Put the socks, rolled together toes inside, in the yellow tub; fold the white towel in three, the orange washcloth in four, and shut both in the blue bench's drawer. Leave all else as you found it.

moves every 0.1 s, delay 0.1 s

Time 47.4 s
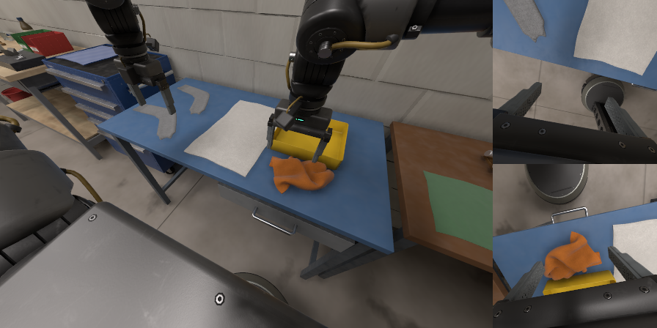C549 R530576329500600500409500542110e574497285 L432565366500600500590500457110e395487315 E525549

hold
R500498500 L500498500
R500494500e500494500 L500494500e500494500
R500488500e501488500 L500488500e500487500
R501482499e501482500 L500482499e500482500
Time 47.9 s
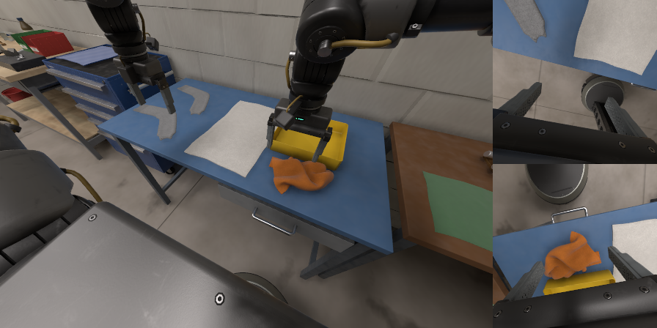C549 R530576329500600500409500542110e574498285 L432565366500600500590500457110e395488315 E525549

R501478499e500479499 L501477499e500479499
R500473500e499475498 L501472500e502476498
R500476500e499477499 L500476500e501478499
R500479500e500479500 L500480500e500480500
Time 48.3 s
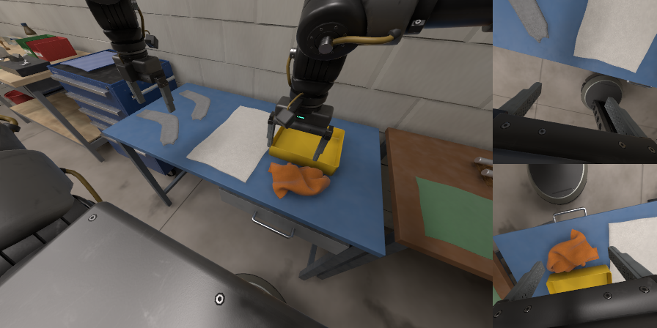C549 R530575329500600500409500542110e574497285 L432563366500600500590500457110e396488314 E525549

R500480500e500480500 L500481500e500480500
R500479500e500480500 L500479500e500479500
R500479499e500479500 L500478499e500479500
R500479499e500479500 L500478499e500479500
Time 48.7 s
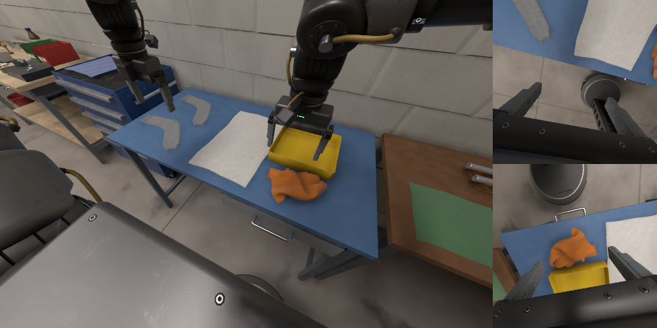C549 R530575329500600500409500542110e574497285 L432563366500600500590500457110e396487314 E525549

R500480500e500480500 L500480499e499480501
R500480500e500480501 L500481500e499480501
R500479500e500479500 L500480500e500479500
R500479500e500479500 L500479500e500479500
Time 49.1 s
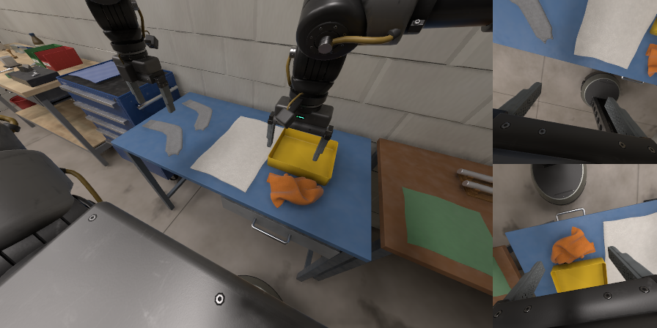C549 R530575329500600500409500542110e574497285 L432564366500600500590500457110e395488314 E525549

R501479500e500480500 L500479500e500479500
R501479499e500479500 L500479500e500479500
R500479500e500479500 L501479500e500479500
R500481500e500481501 L501481500e499480501
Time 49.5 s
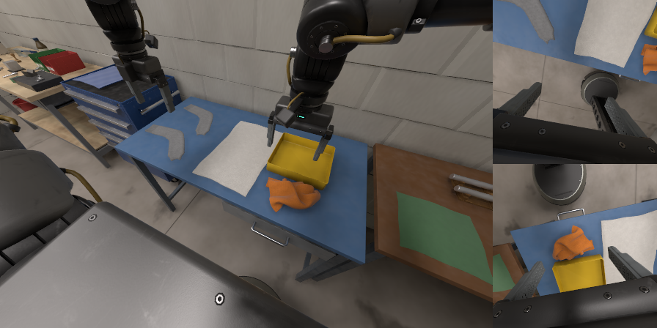C549 R530575329500600500409500542110e574497285 L432563366500600500590500457110e396488314 E525549

R500485500e501482502 L500484500e498482502
R500490500e502487502 L500490500e498487502
hold
hold
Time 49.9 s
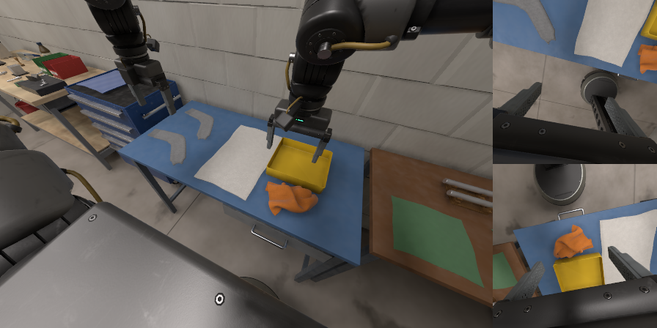C549 R530577329500600500409500542110e574497286 L432566366500600500590500457110e395488315 E525549

hold
hold
hold
hold
L500499499 B500500505
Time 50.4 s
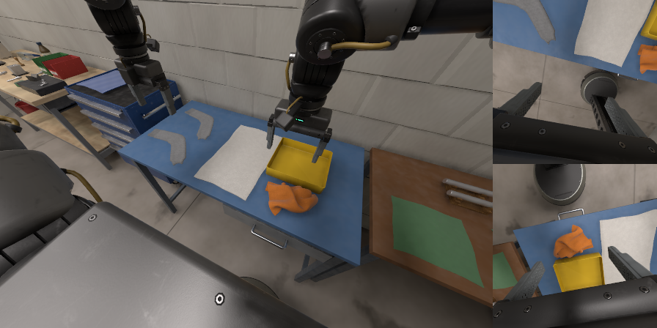C549 R530577329500600500409500542110e574497285 L432565366500600500590500457110e395487315 E525549

B500500514
B500500523
B500500532
B500500540
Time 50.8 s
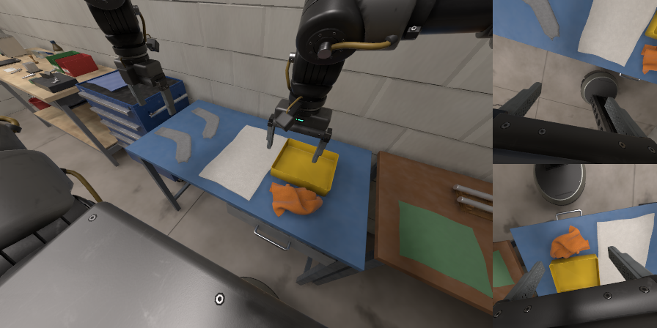C549 R530577329500600500409500542110e575497284 L432565365500600500590500457110e396487316 E525549

R498499499 L498500499 B500500547
B500500555
L499499499 B500500561
R499500500 B500500566
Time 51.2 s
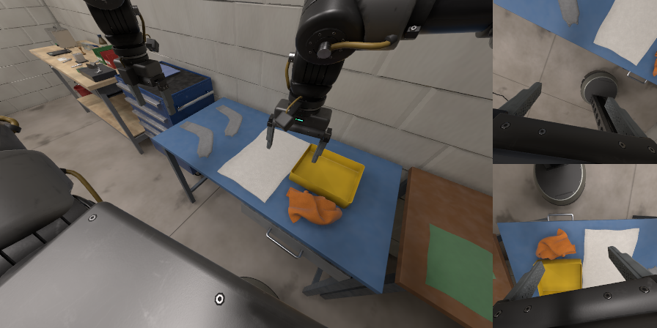C549 R529577329500600500409500542110e576497283 L432565365500600500590500457110e397487317 E525549

B500500571
L499500500 B500500576
B500500578
B500500581
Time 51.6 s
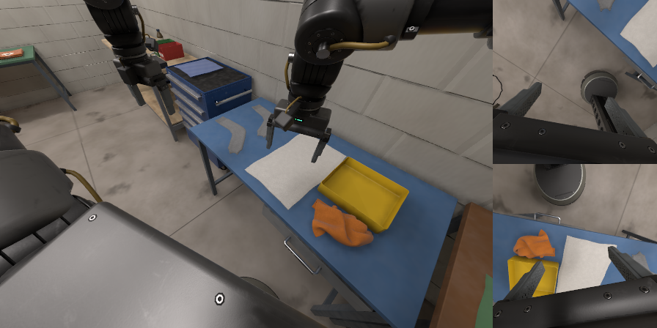C549 R529577329500600500409500542110e576497283 L432565365500600500590500457110e397487318 E525549

B500500582
B500500582
B500500580
B500500577
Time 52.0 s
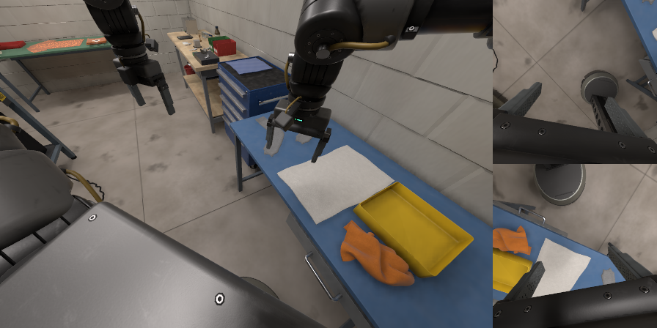C549 R529577329500600500409500542110e576497283 L432565365501600500590499457110e398488318 E525549

L501499499 B500500575
B500500572
B500500565
B500500560
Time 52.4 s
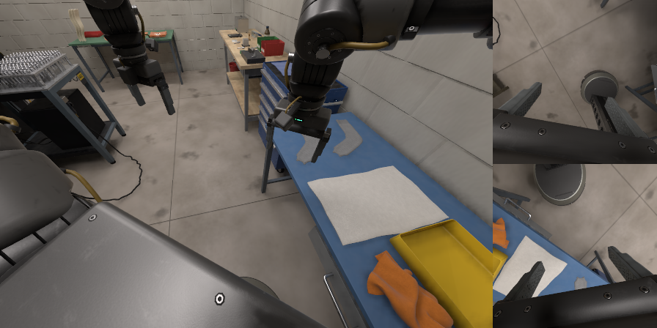C549 R529577329500600500409500542110e576497283 L432565365501600500590499457110e397488317 E525549

B500500555
B500500546
B500500538
R502500499 L502500500 B500500531
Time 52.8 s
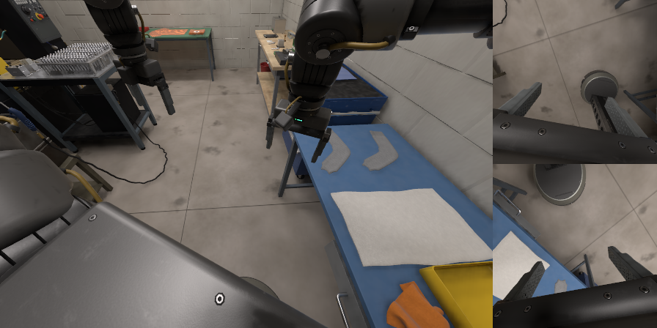C549 R529577329500600500409500542110e575497284 L432565365501600500590499457110e396488316 E525549

B500500522
L502499500 B500500513
R502500500 L503499500 B501500505
B508500500
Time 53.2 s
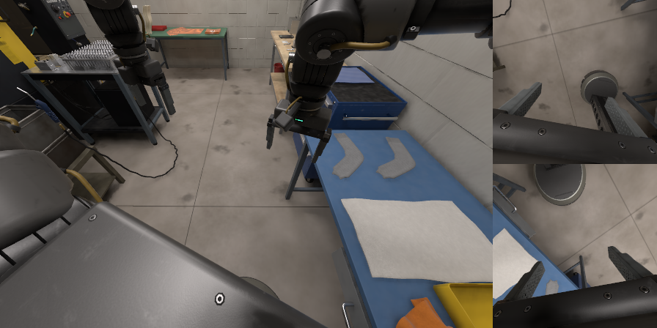C549 R529577329500600500409500542110e575497285 L432565366501600500590499457110e395487315 E525549

B520500499
B532500499
B542500499
B551500499
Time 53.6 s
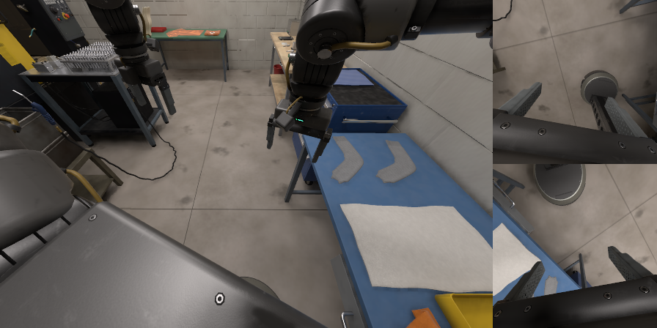C548 R530576329500600500409500542110e574497285 L432565366501600501590500457110e394487314 E525549

B558500500
B563500500
B564500500
B563500499
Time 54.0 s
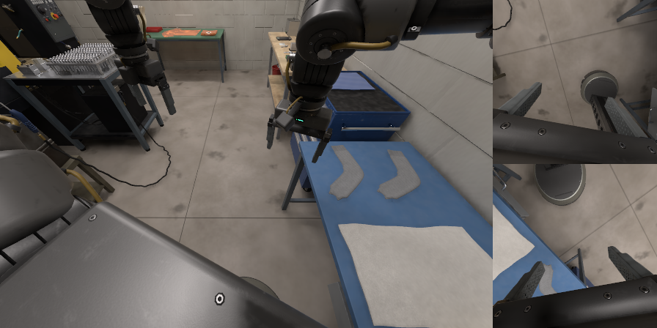C549 R530577329500600500409500542110e573497282 L432565366500600500590500457110e394487312 E525549

B559500499
B553500500
B545500500
L498498496 B536500500
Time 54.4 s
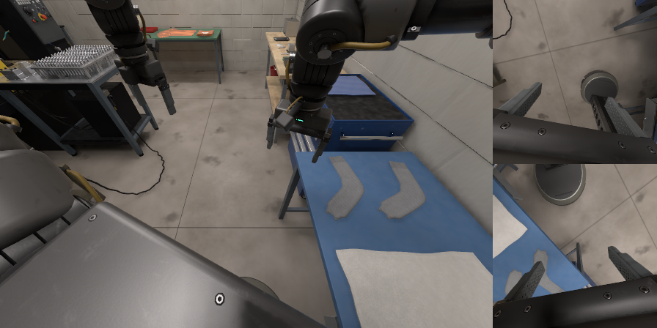C549 R529577329500600499409500542110e573497282 L432566365500600500590500457110e393487312 E525549

B524500500
B512500500
B503500497
B500500490
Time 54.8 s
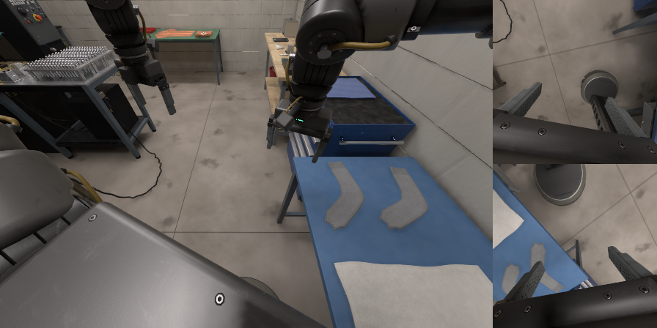C549 R529577329500600499409500542110e574497284 L432566365500600500590500457110e395487314 E525549

B499500481
B499500472
R504501502 L504500502 B500500463
B500500454
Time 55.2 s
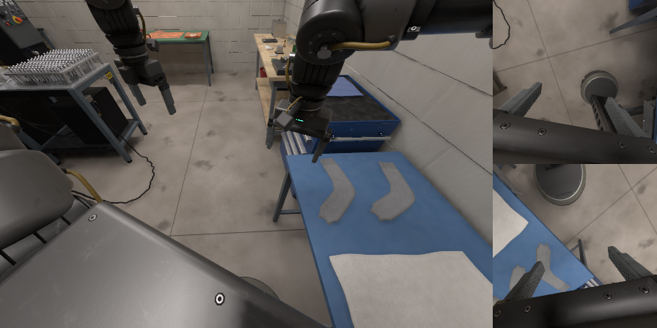C549 R530577329500600500409500542110e574497287 L432565366501600500590499457110e394487314 E525549

B500500448
L501499499 B500500442
B500500435
R501500499 B500500431
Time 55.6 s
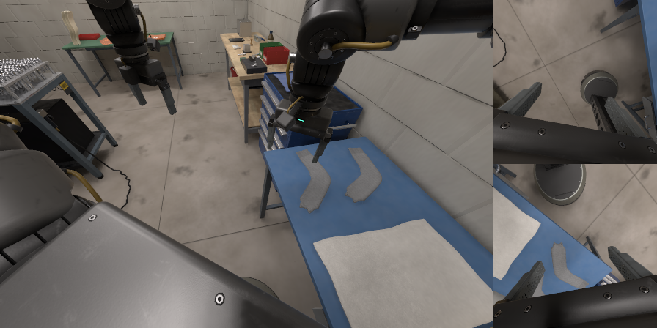C549 R530577329500600500409500542110e573497287 L433565366500600500590500457110e393487313 E525549

B500500426
L502500500 B500500423
B500500419
R501499498 B500500419
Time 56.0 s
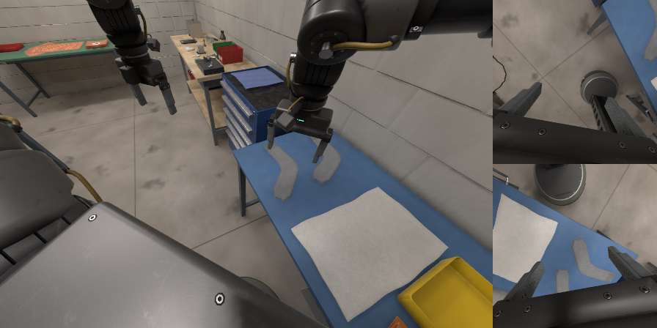C549 R530577329500600500409500542110e573497288 L433565366500600500590499457110e393487312 E525549

B500500420
B500500418
B500500421
B500500424
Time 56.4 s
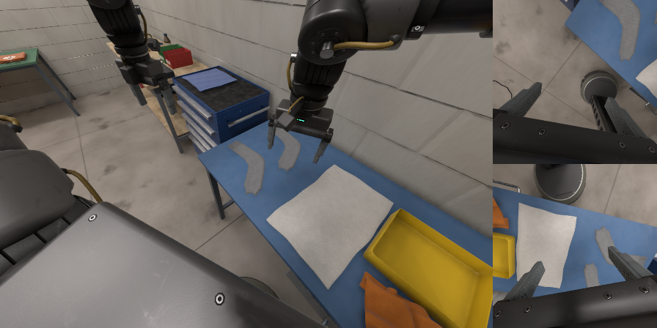C549 R530577328500600500409500542110e573497288 L433565366500600500590500457110e393487312 E525549

B500500428
B500500431
B500500439
B500500445
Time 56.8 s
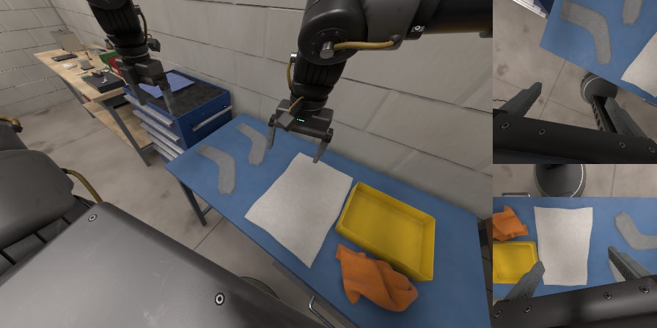C549 R530577328500600500409500542110e573497287 L433565366500600500590500457110e393487313 E525549

R499500500 B500500451
L498500499 B500500459
R499500500 B500500468
B500500476
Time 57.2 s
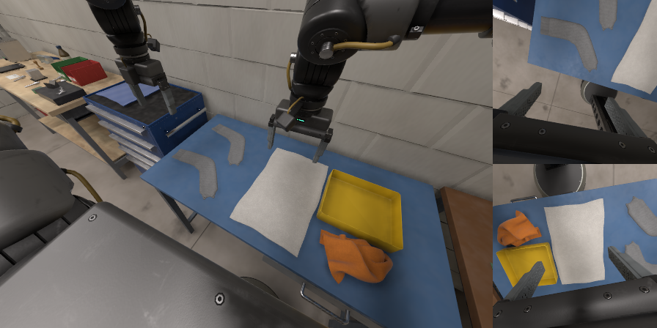C549 R530577329500600500409500542110e574497286 L432565366500600500590500457110e394487314 E525549

R498499500 B500500486
L498500499 B500500494
hold
hold
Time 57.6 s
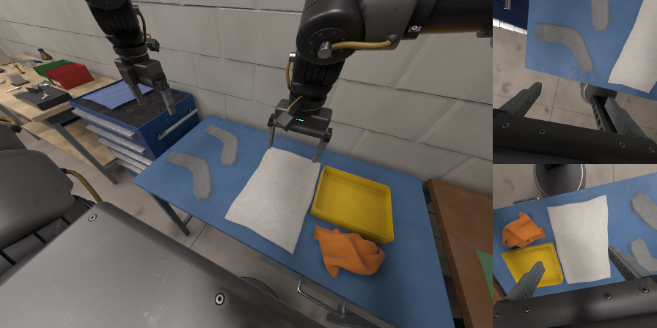C549 R530577329500600500409500542110e574497285 L432565365500600500590500457110e395487315 E525549

hold
hold
hold
E491500
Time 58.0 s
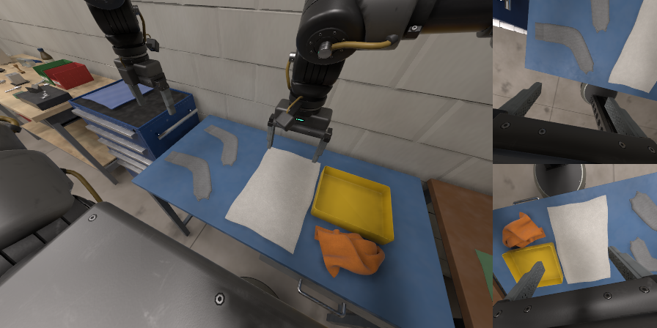C549 R530577329500600500409500542110e574497285 L432565365500600500590500457110e395487315 E525549

E468499
E438498
E416498
E414498
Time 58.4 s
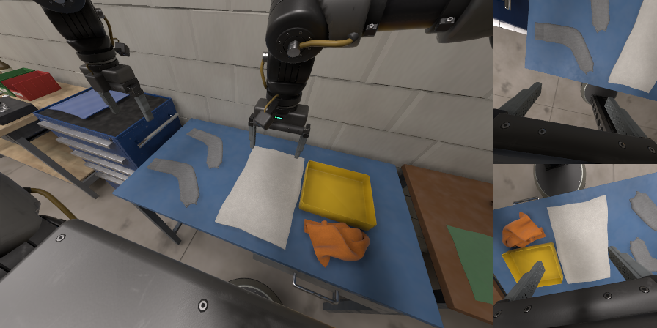C548 R514577332500600500404500527110e565497296 L412565353500600500596500472110e383487297 E516548

E434498
hold
hold
hold
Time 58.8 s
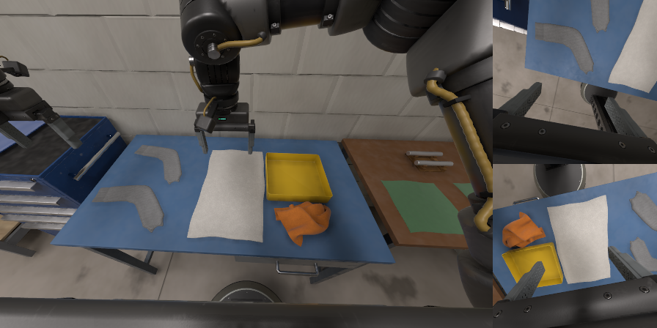C548 R486577332500600500400500501110e545497311 L383565325500600500600500499110e370488263 E501548

hold
hold
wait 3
L498500499500501499500
L496500499501502499500
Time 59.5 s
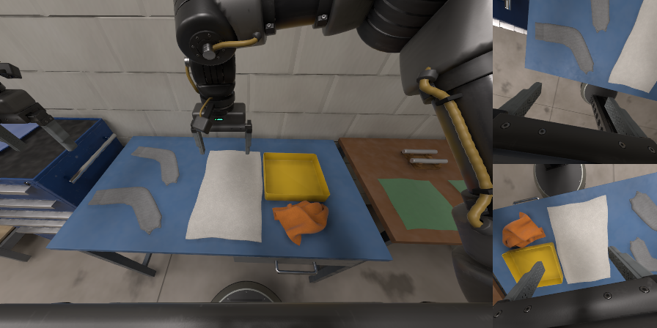C548 R485577332500600500400500500110e544497312 L382566324500600500600500500110e369488262 E500548

L493500499502503498500
L491501499502505497500e493504491
L488502498503507496500e492504488
L485502497504508495500e490506485
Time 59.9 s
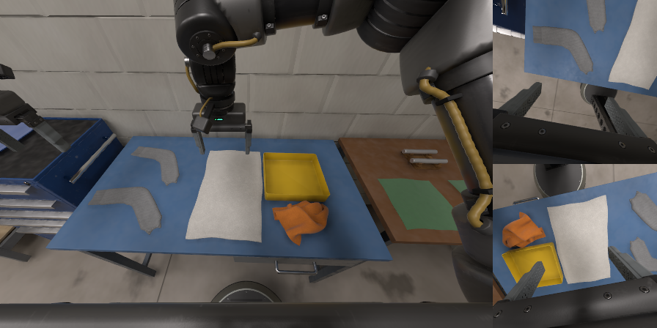C548 R485577332500600500400500500110e544497312 L378566323504600503600496494110e367489259 E500548

L483503497505509494500e487509483
L481505497506511494500e486512483
L480507497508513494500e485514481
L478509497509514494500e484517479
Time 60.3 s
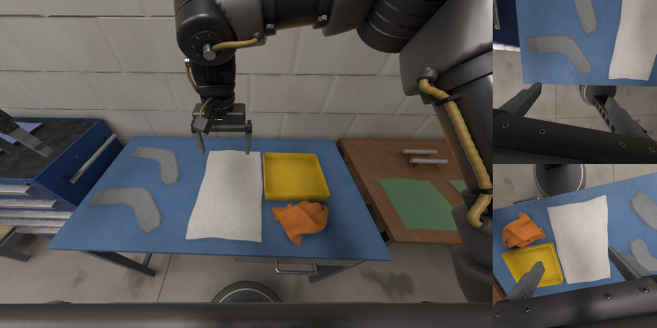C548 R485577332500600500400500500110e544497312 L370568322514599509597488478110e362493253 E500548

L477511496510515494500e483519479
L478514496512517494500e483522479
L478517497513518495500
L479520498515519495500
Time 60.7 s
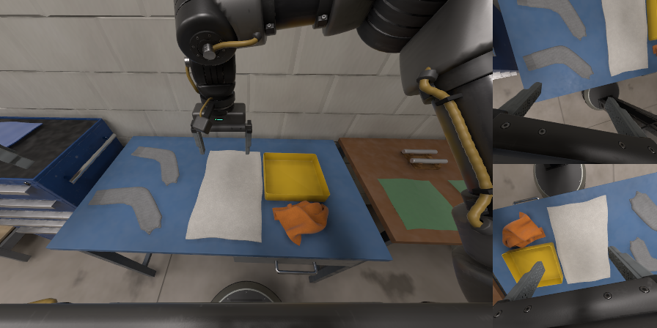C548 R485577332500600500400500500110e544497312 L361573320527594521587485453110e355501244 E500548

L480524499516520496500
L483528500518522497500
L486530502520523499500
L490532504521523500500
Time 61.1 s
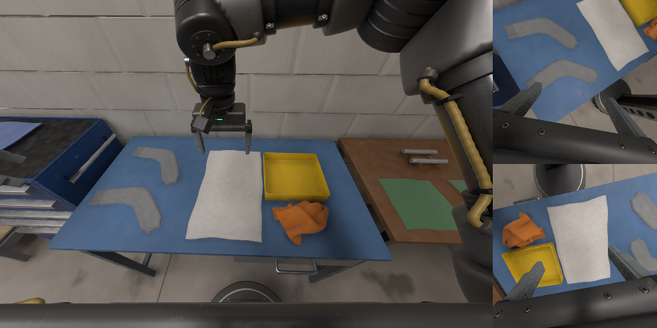C548 R485577332500600500400500500110e544497312 L353584320541585533567496426110e347515237 E500548

L494536506522524501500
L498538510524524503500e490541500
L502539513525524504500e491545503
L507539516526525506500e494541508
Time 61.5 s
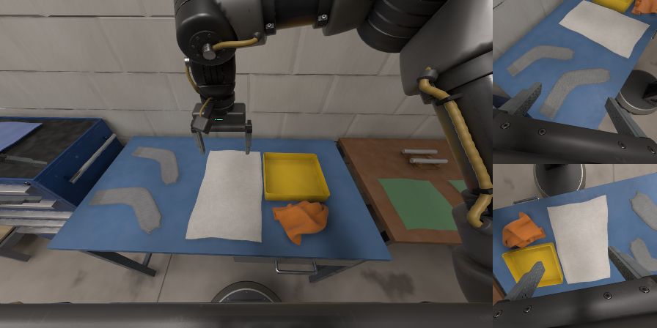C548 R485577332500600500400500500110e544497312 L350600324553573543537526411110e342532234 E500548

L512539518526526508500e496538514
L516537521527525509500e499537518
L520535524528525510500
L523532526529526511500
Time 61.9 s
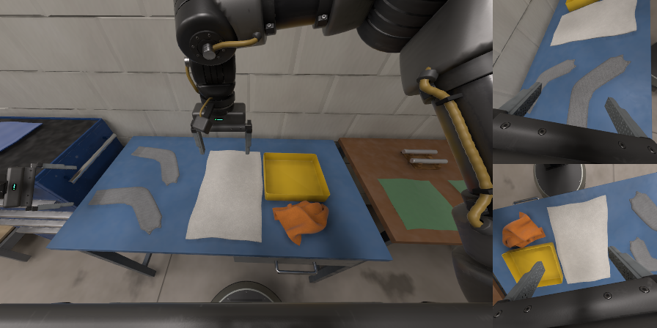C548 R485577332500600500400500500110e545497312 L356616332563561548498563422110e340549240 E500548

L526531525528526512500e505528528
L528528527529525514500e506523528
L528522528529524514500e508517529
L529520526529524514500e509515530
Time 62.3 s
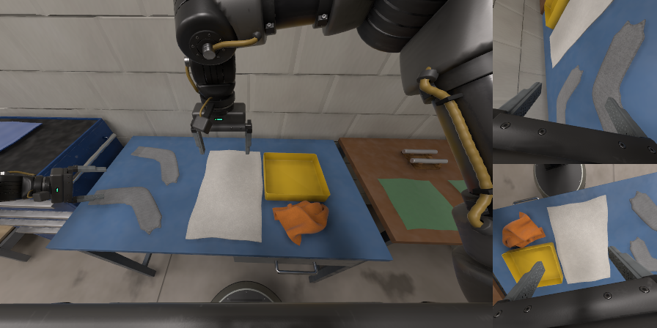C548 R485577332500600500400500500110e545497312 L367629343571553546461584463110e342561252 E500548

L528515527529524515500e510511532
L527513526528524516500e511507533
L525509525527522515500e511504530
L524506523526521514500e511502528
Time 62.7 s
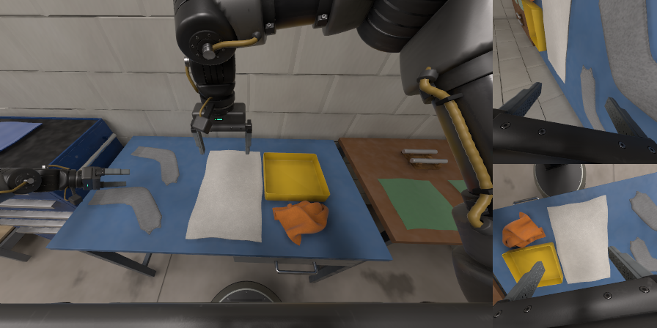C548 R485577332500600500400500500110e544497312 L379635355575551542439577517110e346566266 E500548

L521503522525521514500e513499526
L519500521525520514500e511497526
L517499520523519514500
L515498518521518513500
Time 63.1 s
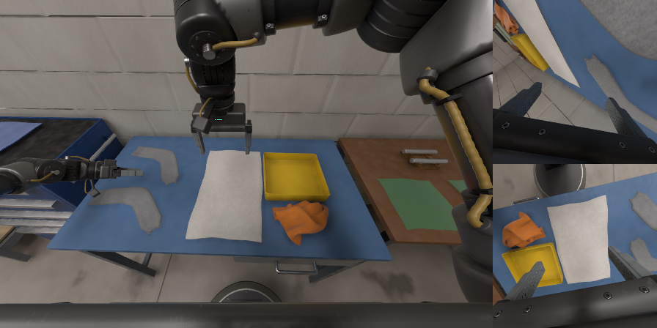C548 R485577332500600500400500500110e544497312 L388636364577552537438549561110e351566278 E500548

L512496516519516511500
L509496514517514510500
L508495513515512509500
L507495511512511508500
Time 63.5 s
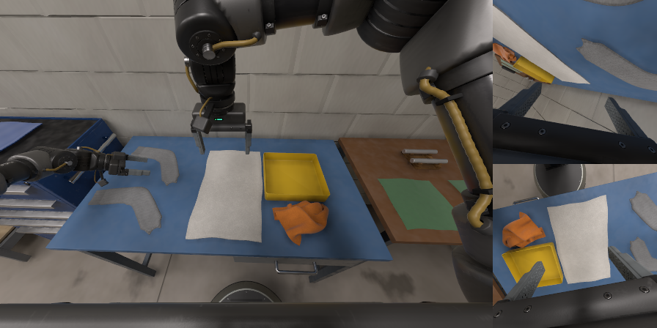C548 R485577332500600500400500500110e544497312 L392635371577555534449519584110e356564287 E500548

L505496508510509507500
L504496507508507505500
L502497504505505503500
L501499502503502502500
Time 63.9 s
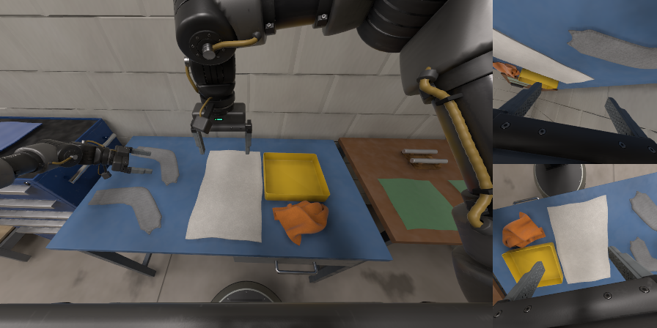C548 R485577332500600500400500500110e544497312 L394633375576557532460502591110e359561291 E500548

L501500501
hold
hold
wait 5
L508516503500501500460
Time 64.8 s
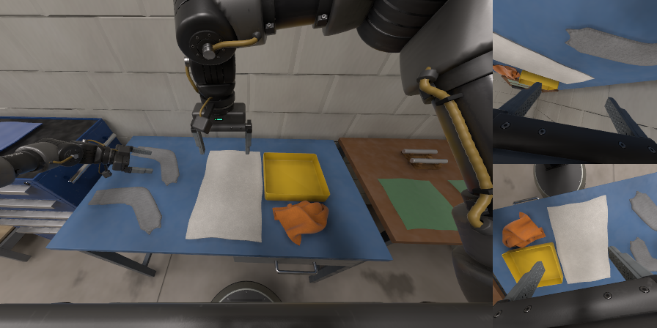C548 R485577332500600500400500500110e544497312 L395633375575557533460500592110e359561292 E500548

L516533507500501500460
L520541509500500500460
L519541509500500500460
L517539508500500500473
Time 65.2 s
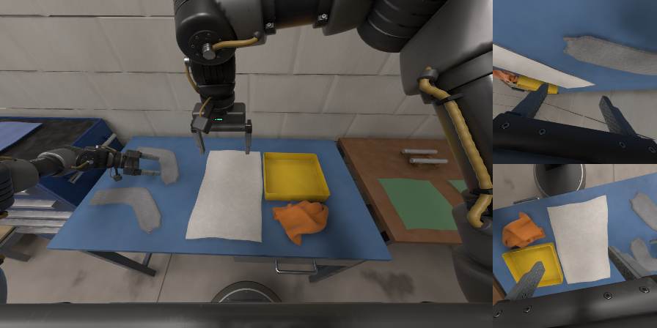C548 R485577332500600500400500500110e544497312 L400644378576557532461500592081e364569297 E500548

L516536507
L511529505
L507523502
L503517501
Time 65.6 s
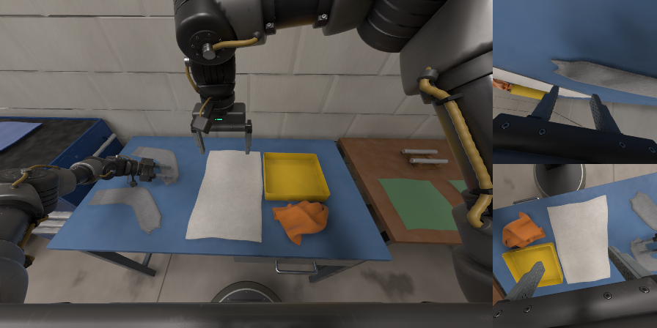C548 R485577332500600500400500500110e544497312 L406660381576557531462500592054e374582302 E500548

L501514501
L500508500
hold
hold
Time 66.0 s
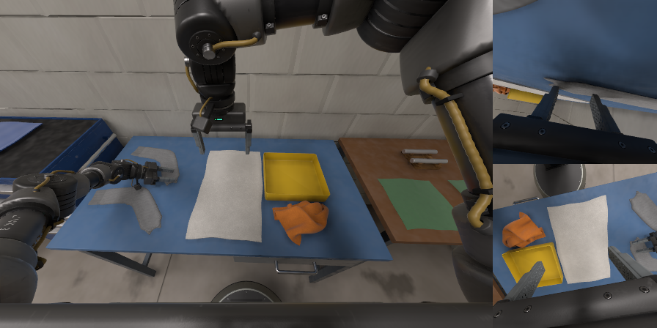C548 R485577332500600500400500500110e544497312 L407665381576557532461500592055e378587303 E500548

hold
L500502499499500501490
L500502499499500501490
L500502499499500500490
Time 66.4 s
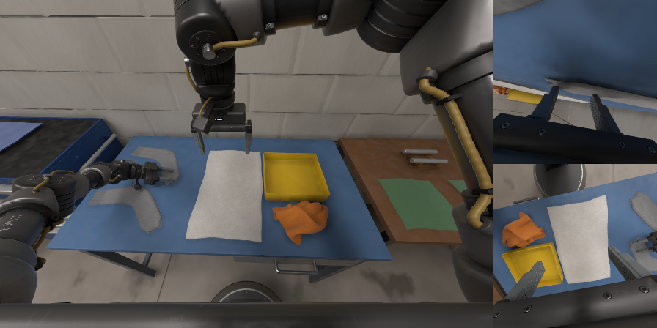C548 R485577332500600500400500500110e544497312 L407665381576557532461499592055e378587303 E500548

L500502500499500500490
L500502499499500500490
L500502499499500500490
L500502499499500500490
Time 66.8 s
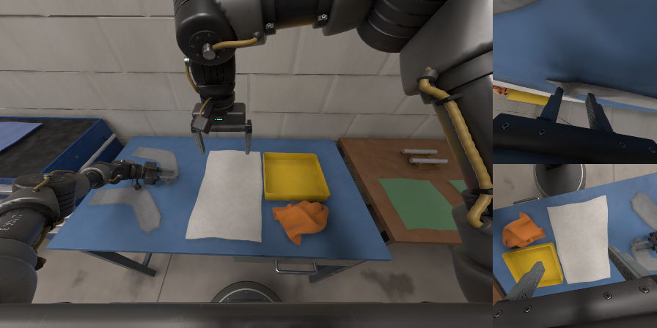C548 R485577332500600500400500500110e544497312 L407665382576557532461499592035e378587303 E500548

L500502499499500500490
L500502499499500501490
L500502499499500501490
L500502499499500500492
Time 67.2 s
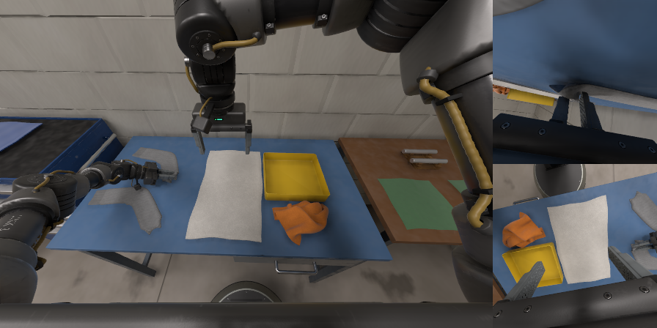C548 R485577332500600500400500500110e544497312 L407665382576557532461499592015e378587303 E500548

L500502499499500500492
hold
hold
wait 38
R505504501494506506460e520504508 L502485496
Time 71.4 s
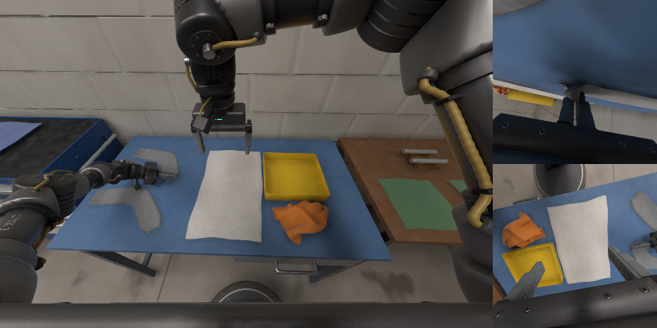C548 R485577332500600500400500500110e544497312 L407665381576557532461500592005e378587303 E500548

R511508501488512512460e541513517 L503468493
R515509502485515515460e552524523 L503458491500500501495
R515509502485515516460e553531522 L505459488
R514508502485515515460 L500466483500499500500
